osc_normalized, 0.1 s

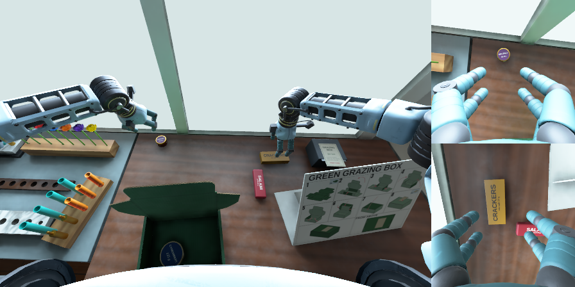R 527 -254 142, -1 -11 -99, -100 -1 1, 68, tips 19 -43 131, 19 42 131, -19 42 131, -19 -42 131. L 559 265 226, 38 2 -92, 7 -100 1, 49, tips 18 32 131, 19 -33 131, -19 -32 131, -19 33 131. Base. Head 0 54. Camera 127 1 705, 59 0 -81, 0 -100 0

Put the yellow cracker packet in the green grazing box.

[0.026, -0.022, -0.070, 0.000, 0.000, 0.000, -0.24, 0.000, 0.000, 0.000, 0.000, 0.000, 0.000, 0.000, 0.000, 0.000, 0.000, 0.000, 0.000, 0.082, 0.000, -0.129, 0.000, 0.000, 0.000, 0.12, 0.000, 0.000, 0.000, 0.000, 0.000, 0.000, 0.000, 0.000, 0.000, 0.000, 0.000, 0.000, 0.000, 0.000, 0.000, 0.000, 0.000]
